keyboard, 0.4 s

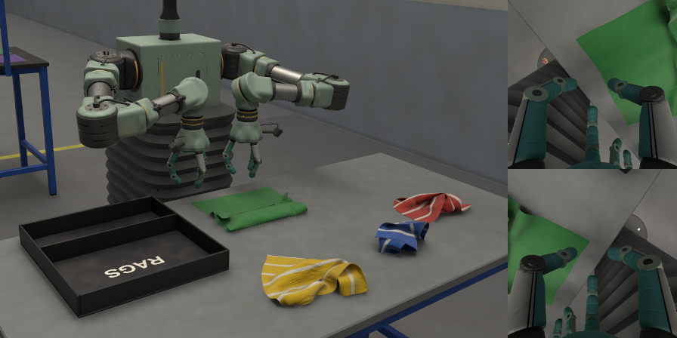R -147 590 1525, 0 100 0, -56 0 83, 52, tips 0 -34 146, 29 17 146, -29 17 146. L -2 591 1625, 0 100 0, 56 0 -83, 52, tips 0 34 147, 30 -17 147, -29 -17 147. Base. Camera 655, 1 34 94, 100 -4 0

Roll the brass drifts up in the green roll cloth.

R> d4 f3 w1 q7 x1 index -1 -1 0 middle 1 -1 0 L> d5 f3 w1 e7 x1
